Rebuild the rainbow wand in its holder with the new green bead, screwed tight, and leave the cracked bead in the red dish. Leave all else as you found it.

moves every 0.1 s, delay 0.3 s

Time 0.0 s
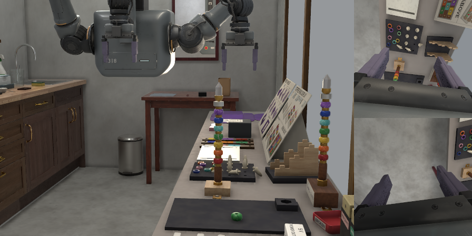C509 R449518663500600500599500487094e380428692 L555525655500600500599500487094e578441725

hold
R500497500 L500497500
R500491500e500491500 L500491500e500491500
R500482500e500482500 L500482500e500482500
R500477500e500478501 L500477499e500478500
R500476500e500479501 L500476500e499478501
R500477500e500479501 L500477500e499479501
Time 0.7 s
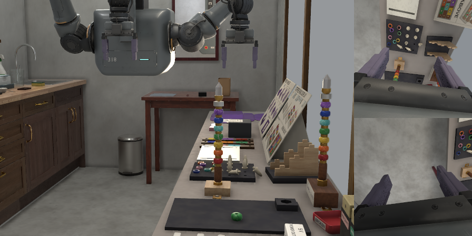C509 R449515663500600500599500487094e379426692 L555522655500600500599500487094e578440725

R500480500e500480500 L500480500e500480500
R500486500e501482497 L500486500e502482499
R500494500e501488497 L500493500e502489498
R500499500e500496498
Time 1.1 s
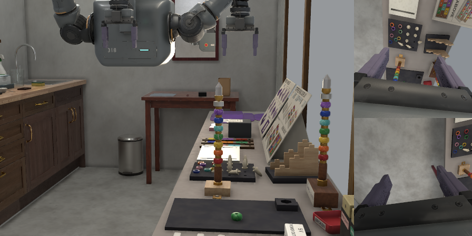C509 R449504663500600500599500487094e379416693 L555511655500600500599500487094e578430725

hold
hold
hold
hold
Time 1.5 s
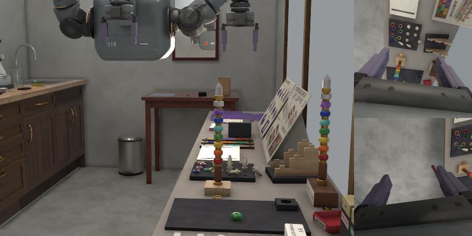C509 R449502663500600500599500487094e380411692 L555509655500600500599500487094e579425725

L500500500 B500501498
B501501494
B502502489
B502504484
B502505479
B503506474
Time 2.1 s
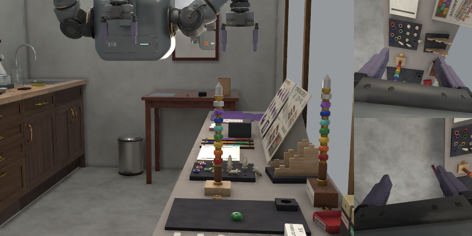C509 R449502663500600500599500486094e379411692 L554509654500600500599500486094e579425724

B504507470
B504509466
B505510461
B506510457
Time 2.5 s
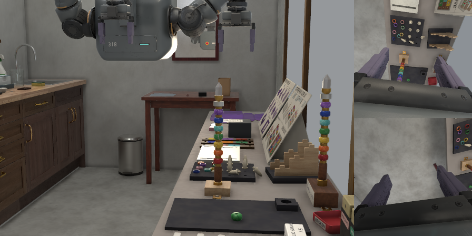C509 R446502662500600500598500480094e378411696 L550509646500600500598500480094e579425714

B506511453
B506512449
B507513445
B508513442
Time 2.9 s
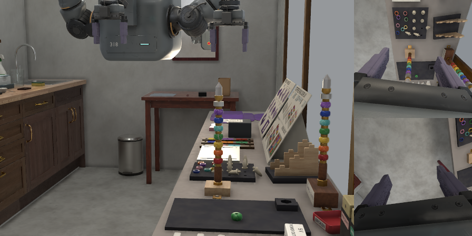C509 R440502660500600500595500468094e377411702 L542509632500600500595500468094e579425697

B508514439
B508515435
B509516432
B510517430
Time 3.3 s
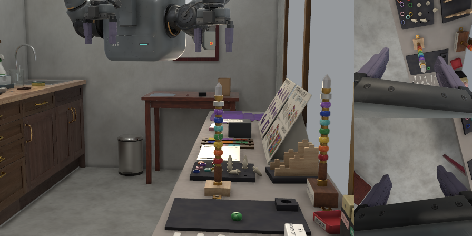C509 R431502660500600500588500453094e376411712 L527509615500600500588500453094e574425672

B510517427
B510517425
B510518423
B511518421
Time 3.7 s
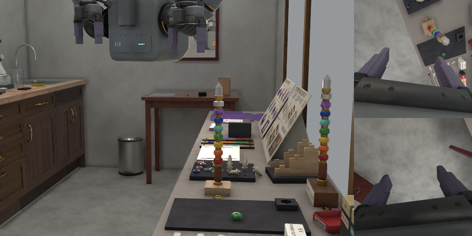C509 R421502661500600500576500435094e378411724 L505509598500600500576500435094e563425644

B511519419
B511519418
B511519417
B512519416
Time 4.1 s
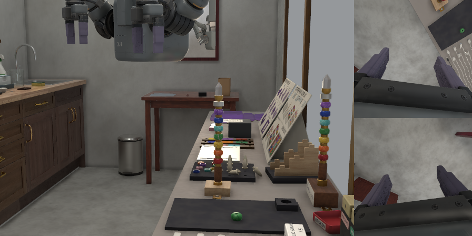C509 R409502665500600500559500419094e383411736 L476508583500600500559500419094e543425614

B512519416
B511519416
B511520416
B511520416
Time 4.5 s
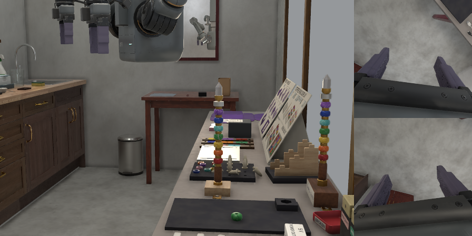C509 R400502672500600500539500408094e391411748 L446509577500600500539500408094e514425589

B512519417
B512519418
B511519419
B510518420
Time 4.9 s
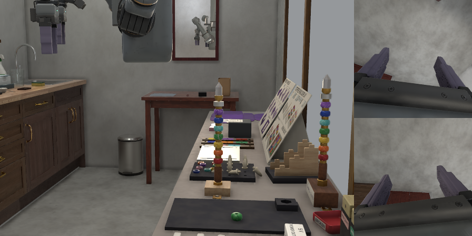C509 R390502683500600500510500401094e402411758 L406508579500600500510500401094e480425572

B510518422
B510518424
B510517427
B510516429
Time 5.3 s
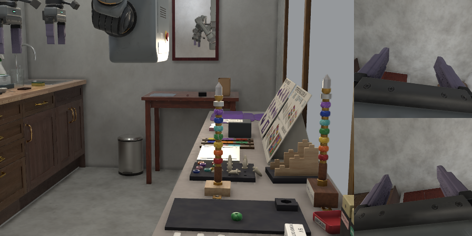C509 R384502695500600500485500401094e415411764 L374508590500600500485500401094e443425564

B510516431
B509516434
B508515437
B507514441
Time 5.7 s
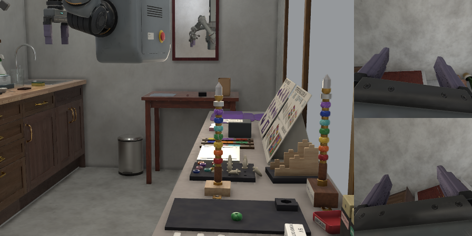C509 R382502707500600500462500407094e428411767 L348509607500600500462500407094e409425566

B507513445
B507512448
B507511451
B506510456
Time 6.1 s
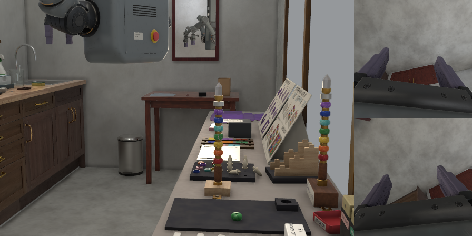C509 R382502717500600500445500417094e439411766 L329509625500600500445500417094e381425573

B505509460
B504508464
B504508469
B503507474
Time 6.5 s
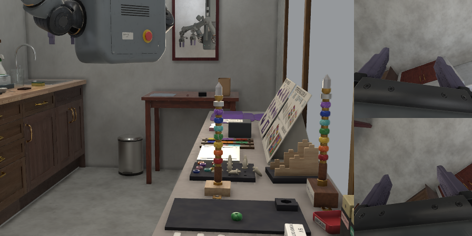C509 R383502724500600500433500426094e447411765 L317509642500600500433500426094e361425583

B503505478
B502504482
B501503487
B501502492
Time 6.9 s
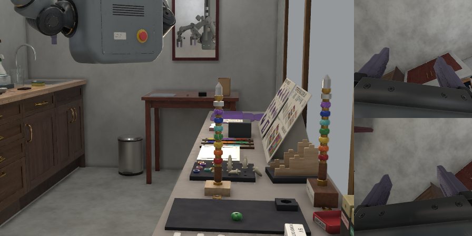C509 R385502729500600500426500433094e453411763 L310508654500600500426500433094e348425590

hold
B499500497
B498499494
B497499489
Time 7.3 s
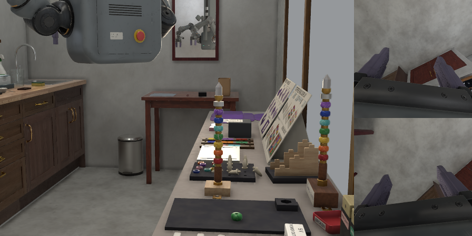C509 R386502731500600500423500436094e455411762 L308509659500600500423500436094e343425594

B495499484
B493498479
B492498475
B491497471
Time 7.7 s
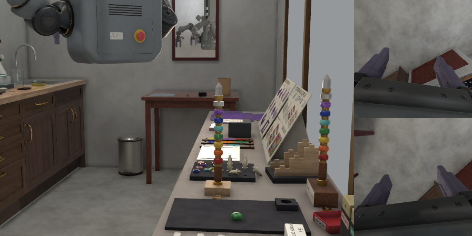C509 R388502732500600500422500438094e457411761 L309509662500600500422500438094e343425595

B490497466
B488497461
B487496457
B486496453
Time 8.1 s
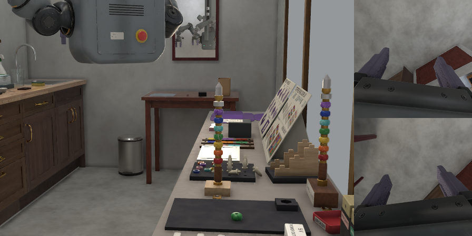C509 R395502734500600500417500444094e467411758 L311508670500600500417500444094e340425601

B484496449
B483495446
B482495443
B481495439
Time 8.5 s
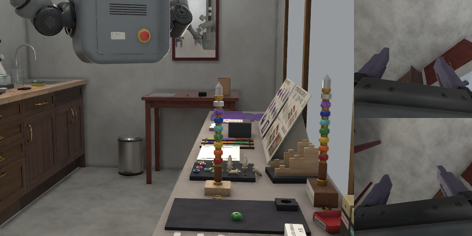C509 R409502736500600500410500455094e483411750 L317509683500600500410500455094e336425612

B480495435
B479495432
B478495430
B477494427
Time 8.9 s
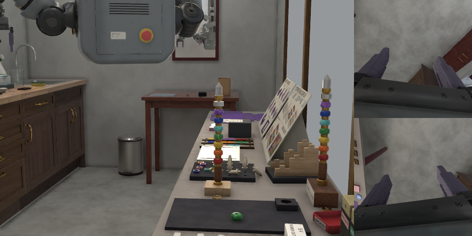C509 R424502736500600500405500470094e502411737 L325509698500600500405500470094e333425626

B477494425
B477494423
B476494422
B475494420
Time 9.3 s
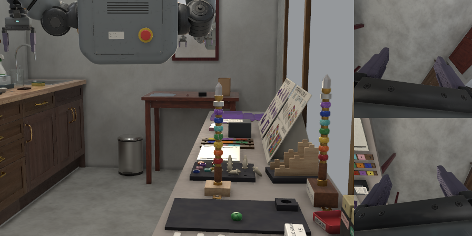C509 R448502731500600500400500494094e523411715 L343508718500600500400500494094e334425645

B474494418
B474494417
B474494417
B474493416
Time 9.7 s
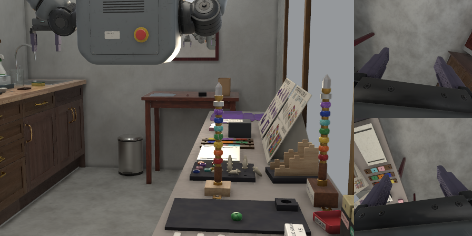C509 R471502720500600500402500518094e539411687 L366509734500600500402500518094e339425665

B474493416
B474494415
B474494416
B474494417
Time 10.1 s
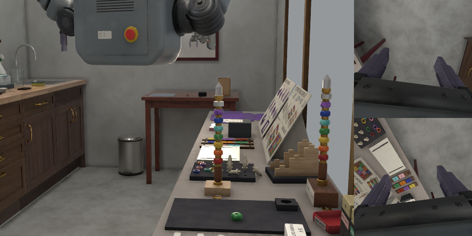C509 R491502703500600500410500543094e548411654 L393508743500600500410500543094e349425684

B474494418
B474494418
B475494420
B476494422
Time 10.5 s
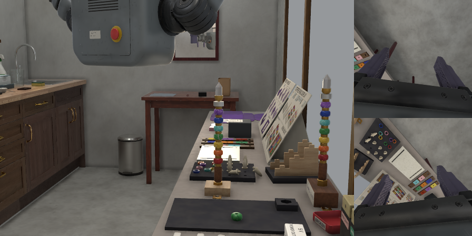C509 R507502681500600500424500565094e549411619 L423509746500600500424500565094e364425700

B477494424
B477494426
B478494428
B478495431
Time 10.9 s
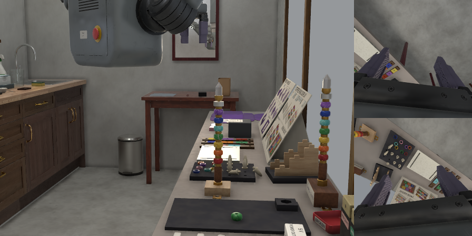C509 R515502657500600500443500582094e541411586 L450509740500600500443500582094e382425711

B479495434
B481495437
B482495440
B482495443
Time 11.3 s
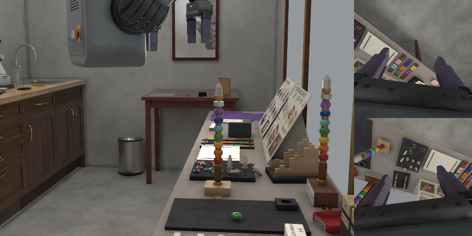C509 R518502635500600500463500593094e527411560 L473509730500600500463500593094e400425717

B483495447
B485496451
B487496455
B488497459
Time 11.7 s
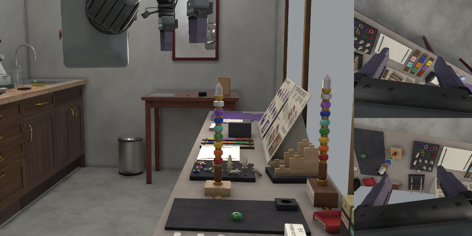C509 R516502615500600500481500598094e510411540 L490509718500600500481500598094e416425718

B488497463
B489497467
B491497472
B493498477
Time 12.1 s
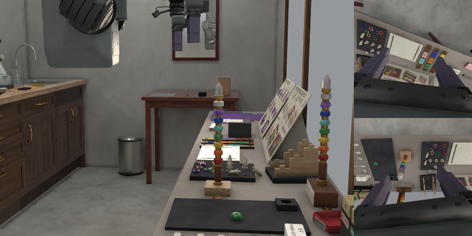C509 R513502601500600500495500600094e496411528 L501509706500600500495500600094e428425717

B495498481
B496499486
B497499491
B499500495
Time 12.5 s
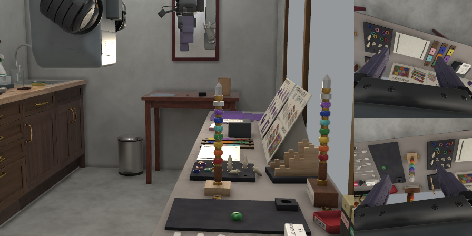C509 R509502593500600500504500600094e486411521 L507509699500600500504500600094e435425716

hold
hold
hold
hold
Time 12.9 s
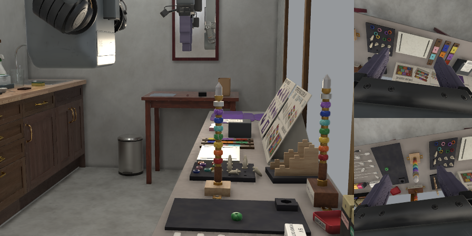C509 R508502590500600500507500600094e482411519 L509509696500600500507500600094e438425716

R500500500500501500460
R501501500500506500460
R502502500500514500460
R504503500500526500460
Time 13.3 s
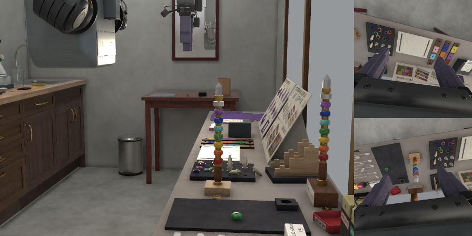C509 R508502590500600500508500600094e482411519 L510509696500600500507500600094e438425716

R505505499500537500465
R506506499500545500500
R507506499500549500500
R507506499500550500500
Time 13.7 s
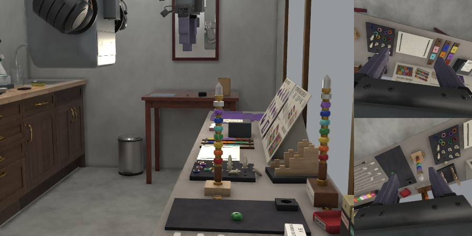C509 R509503590500600500537500593055e485413519 L510509696500600500507500600094e438425716

R507507499500551500500e511510499
R507507499500550500500
R507506499500550500500
R507506500500550499500
